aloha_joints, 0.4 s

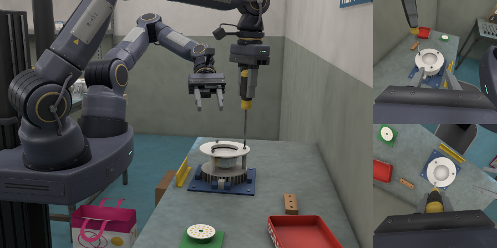R joints -50 51 -37 64 9 82 164, 511 20 247, -3 -3 -100, -60 80 0, 29. L joints 74 45 79 122 -17 35 -69, 404 130 183, 22 -79 -57, -96 -27 0, 52. Torso joints 505. Base. Camera 543 -1013 415, -17 95 -24, 98 18 0
[1.289, 0.778, 1.383, 2.127, -0.289, 0.617, -1.200, 0.48, -0.877, 0.894, -0.647, 1.110, 0.157, 1.439, 2.864, 0.26, 0.505, 0.000, 0.000, 0.000]

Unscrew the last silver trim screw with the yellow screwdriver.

[1.288, 0.779, 1.382, 2.126, -0.289, 0.617, -1.199, 0.48, -0.836, 0.871, -0.537, 1.135, 0.059, 1.398, 2.425, 0.00, 0.505, 0.000, 0.000, 0.000]
